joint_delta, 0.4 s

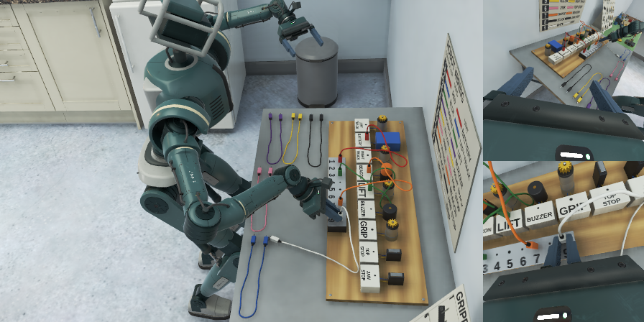R joints 67 71 -85 122 -145 58 -112, 495 -297 66, 67 -1 -74, -2 -100 0, 12. L joints -45 68 55 110 -46 63 -61, 391 377 225, 53 -76 -39, -82 -57 0, 110. Torso joints 310. Base. Camera 474 -1379 1293, -16 72 -67, 99 12 -11

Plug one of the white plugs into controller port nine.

R483491493485482486509488 L500503498499500498501500 B500500500
